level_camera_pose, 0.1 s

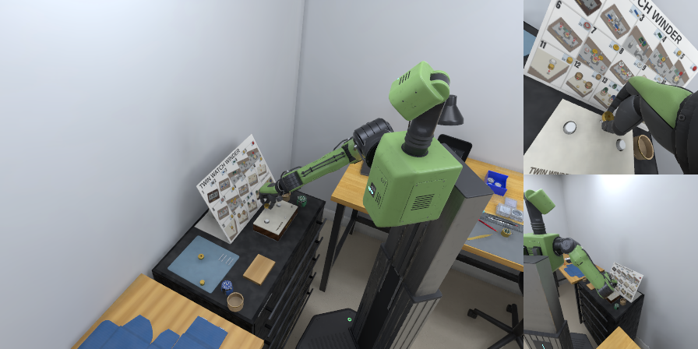R 42 1179 1157, -2 100 3, -79 -3 62, 10, tips 15 29 125, 15 62 126, 7 45 62, -10 43 56. Base. Camera 2147, 1 66 76, 100 -2 0
R510795539498600503421497562010t500500500i500500500m500500500r500500500 B500500500

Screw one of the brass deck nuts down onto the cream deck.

R510796539498600503420497561000t502513497i502488496
